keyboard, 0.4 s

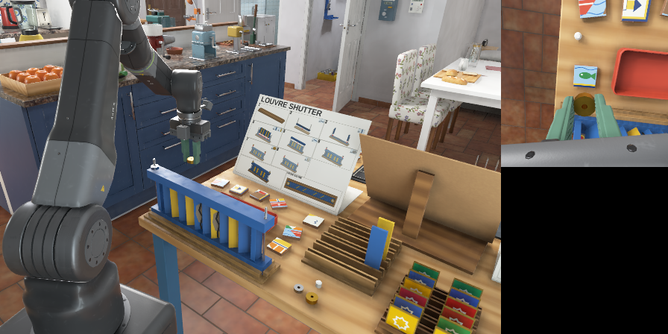R -165 480 1000, 0 100 -1, 91 0 -42, 24. Base. Camera 1429, 1 45 89, 100 -3 0

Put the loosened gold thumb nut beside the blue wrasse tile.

> d25 f87 w23 e10 x24
